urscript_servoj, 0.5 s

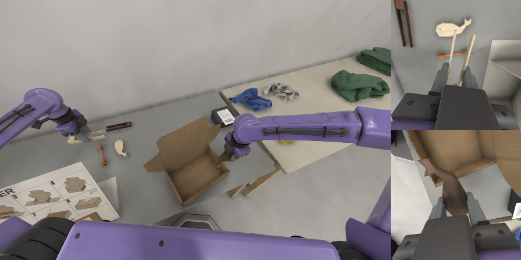R joints 119 42 53 124 -65 -71 -22, 413 -129 156, 8 5 -100, 89 44 9, 43. L joints 141 90 38 100 -56 -107 -30, 438 509 193, 2 -1 -100, -96 -29 -2, 31. Torso joints 792. Base. Head 4 53. Camera 124 5 700, 60 4 -80, 7 -100 0
servoj([2.0727, 0.7280, 0.9193, 2.1671, -1.1372, -1.2461, -0.3755]) # right
rq_move(137) # right
servoj([2.4673, 1.5781, 0.6621, 1.7384, -0.9800, -1.8621, -0.5246]) # left
rq_move(171) # left
set_torso([0.792])
set_base([0.000, 0.000, 0.0000])
set_head([0.0680, 0.9245])

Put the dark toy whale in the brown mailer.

servoj([1.9185, 0.3473, 0.9604, 2.0373, -1.2913, -1.1102, -0.1005]) # right
rq_move(164) # right
servoj([2.5719, 1.4524, 0.7507, 1.9956, -0.7039, -2.0319, -0.0344]) # left
rq_move(198) # left
